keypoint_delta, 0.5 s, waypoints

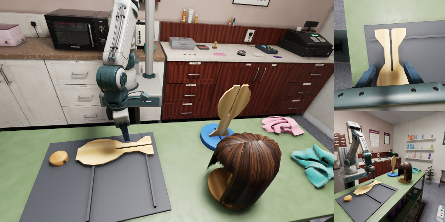R -120 455 460, 11 99 4, 26 1 -96, 66. Base. Camera 1389, 5 60 80, 100 -8 0

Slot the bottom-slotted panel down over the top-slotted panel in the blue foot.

R499557494507500500503499499
